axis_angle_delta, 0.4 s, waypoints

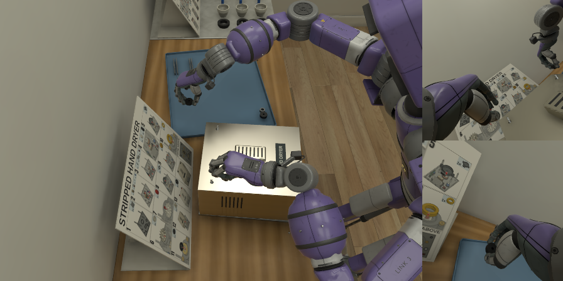R 647 -307 136, -1 -1 -100, 94 -35 0, 19, tips 16 30 124, 24 63 125, 6 65 125, -10 43 56. L 551 43 216, 54 -20 -82, -77 28 -58, 12, tips 15 -33 125, 23 -60 126, 6 -60 125, -10 -40 66. Base. Camera 570 589 1027, 0 -63 -78, -100 1 -1

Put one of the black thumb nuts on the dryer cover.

right position: -3.1 4.7 4.4; rotation: 0.02 0.02 1.00 28.4; gripper: 0.4; thumb: 0.1 1.1 -0.3; index: -0.2 -0.4 -0.1; middle: 0.1 -0.5 -0.2; ring: 0.0 -0.1 0.1
left position: 0.0 0.0 0.0; gripper: 1.2; thumb: 0.0 0.0 0.0; index: 0.0 0.0 0.0; middle: 0.0 0.0 0.0; ring: 0.0 0.0 0.0
base: 0.0 0.0 0.0
